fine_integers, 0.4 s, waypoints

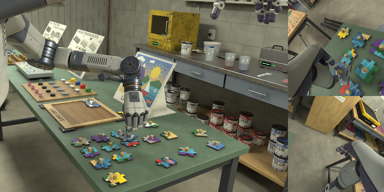R 607 -13 469, 0 0 -100, 100 0 0, 96, tips 15 -12 123, 21 106 124, 4 106 125, -13 107 122, -28 104 102. L 452 277 64, 1 0 -100, 5 100 0, 2, tips 15 -33 124, 16 -56 126, 6 -44 67, -10 -41 59, -22 -41 54. Camera 247 -568 478, 27 91 -31, 96 -26 7
60708,-1278,46858,-22203,-22211,-5,9600,1496,-1202,12307,2111,10563,12425,395,10632,12533,-1254,10667,12163,-2811,10436,10223,45181,27717,6415,752,31340,-54,188,1536,-3305,12439,1601,-5571,12579,645,-4414,6710,-963,-4131,5948,-2153,-4065,5393

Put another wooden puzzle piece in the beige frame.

60721,-1351,46854,-22212,-22206,5,9600,1492,-1200,12307,2112,10562,12425,393,10631,12533,-1256,10665,12164,-2813,10435,10223,42768,44171,6372,-6985,30552,-74,0,1603,-3801,12322,1651,-5002,12395,641,-4410,6750,-970,-4152,5921,-2121,-4063,5388
